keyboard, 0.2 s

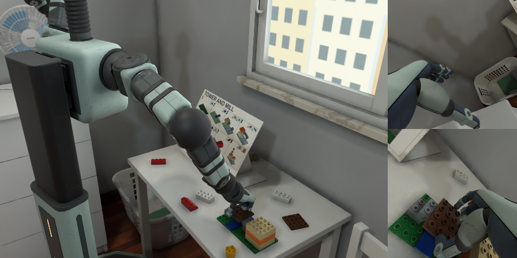R 141 740 914, -6 99 11, 84 -1 54, 37, tips 12 5 94, 13 72 94, 5 38 53, -8 36 47. L -509 326 1512, 0 100 0, -67 0 -75, 81, tips 13 10 103, 18 -89 104, 3 -90 105, -11 -90 102. Base. Camera 792, -1 43 90, 100 1 0

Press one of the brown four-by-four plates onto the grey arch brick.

R> x15
